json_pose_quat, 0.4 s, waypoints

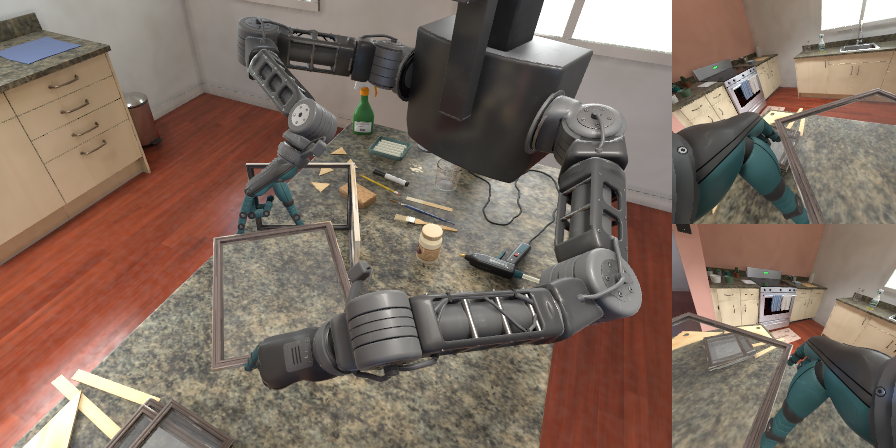R 530 -114 276, 21 32 -92, 85 -53 1, 73, tips 14 -14 122, 15 105 123, 6 44 75, -10 40 67. L 684 139 275, -20 -33 -92, -85 52 0, 72, tips 15 12 123, 15 -105 124, 6 -44 75, -10 -41 66. Base. Camera 853 419 834, -51 -54 -67, -73 69 0
{"right": {"position": [0.530, -0.114, 0.276], "rotation": [0.088, -0.858, -0.475, -0.173], "gripper": 0.073, "thumb": [0.014, -0.014, 0.122], "index": [0.015, 0.105, 0.123], "middle": [0.006, 0.044, 0.075], "ring": [-0.010, 0.040, 0.067]}, "left": {"position": [0.684, 0.139, 0.275], "rotation": [0.172, 0.481, -0.854, 0.098], "gripper": 0.072, "thumb": [0.015, 0.012, 0.123], "index": [0.015, -0.105, 0.124], "middle": [0.006, -0.044, 0.075], "ring": [-0.010, -0.041, 0.066]}, "base": [0.000, 0.000, 0.000]}

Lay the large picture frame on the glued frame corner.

{"right": {"position": [0.531, -0.111, 0.277], "rotation": [0.088, -0.861, -0.469, -0.178], "gripper": 0.056, "thumb": [0.030, -0.008, 0.124], "index": [0.017, 0.097, 0.126], "ring": [-0.010, 0.040, 0.066]}, "left": {"position": [0.681, 0.132, 0.276], "rotation": [0.175, 0.480, -0.854, 0.100], "gripper": 0.074, "thumb": [0.027, 0.014, 0.122], "index": [0.018, -0.112, 0.121], "middle": [0.006, -0.044, 0.074]}, "base": [-0.099, -0.034, -0.081]}
